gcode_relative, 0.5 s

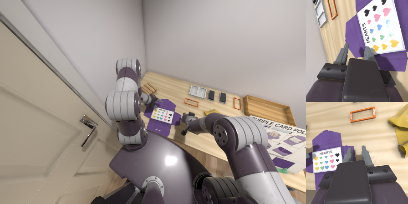R 407 16 881, 62 22 -75, 28 -96 -6, 30. L 387 252 856, 52 -41 -75, -75 20 -63, 50. Base. Camera -1 41 1575, 44 30 -84, 56 -83 0

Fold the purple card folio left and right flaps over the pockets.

T1 G91 G1 X-11.3 Y14.8 Z-23.3 A0.1 B0.6 C-0.3 S29.6
T2 G91 G1 X-34.2 Y38.0 Z-0.3 A9.8 B17.0 C45.9 S50.0
